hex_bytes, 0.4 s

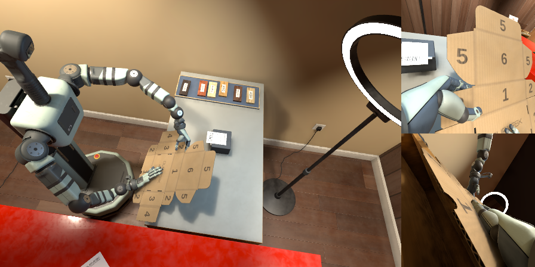R -150 1374 490, 82 55 15, 47 -80 38, 26, tips 48 87 63, 22 121 80, 4 130 84, -15 123 80. L -22 1219 600, -38 50 -78, -90 -41 17, 28, tips 13 -19 105, 17 -62 106, 4 -58 106, -10 -58 102. Base. Camera 2179, 6 86 50, 100 -7 0

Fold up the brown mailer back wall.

874785708C18A10904D847F18097FB80080080080080080080580E7F36DA7998A88CB7CCB23C648017DB7F57FD7DE7FB7FF7FC7FD800827800800800800
